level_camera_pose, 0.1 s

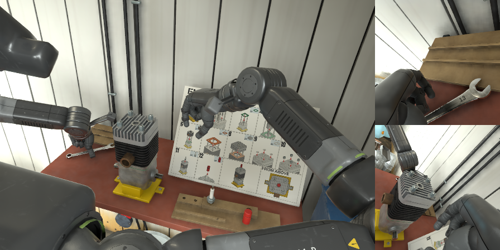R 32 361 580, -18 96 19, -66 -26 70, 16, tips 15 25 124, 15 69 125, 7 43 74, -10 41 66, -21 40 59. L -319 627 817, 9 100 4, 45 0 -89, 27, tips 16 -17 108, 16 -77 108, 6 -43 74, -10 -40 66, -21 -39 60. Base. Camera 633, 3 52 85, 100 -5 0
R508590395482596519434474570016t500500500i500500500m500500500r500500500l500500500 L420657454509600504545500411027t500500500i500500500m500500500r500500500l500500500 B500500500

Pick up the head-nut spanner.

R508590395482596519434474571016r500500499 L421657454509600504545500411021t501496499i500505500
